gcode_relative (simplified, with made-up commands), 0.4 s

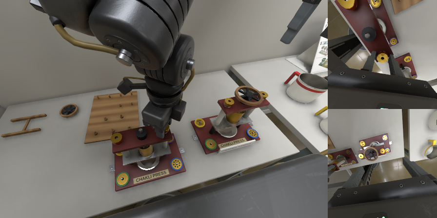R 358 -428 409, 0 0 -100, 0 -100 0, 110. L 307 -66 222, 0 0 -100, 76 -65 0, 37. Base. Camera 124 -19 536, 61 -15 -78, -24 -97 0

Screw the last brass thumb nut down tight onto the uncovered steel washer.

T2 G91 G1 X0.3 Y0.0 Z-0.1 A0.0 B0.0 C37.0 S18.8
